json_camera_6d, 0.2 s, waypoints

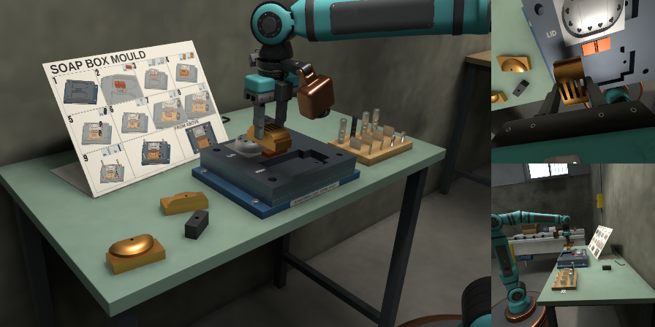R 50 -69 1010, -4 91 42, 78 -23 58, 46. Camera 1332, 3 -91 -42
{"arm": {"position": [0.050, -0.069, 1.010], "rotation": [-0.621, -0.354, 0.700, 0.783, -0.230, 0.578], "gripper": 0.046}}

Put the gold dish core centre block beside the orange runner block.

{"arm": {"position": [0.099, -0.067, 1.033], "rotation": [-0.608, -0.359, 0.708, 0.793, -0.229, 0.564], "gripper": 0.036}}
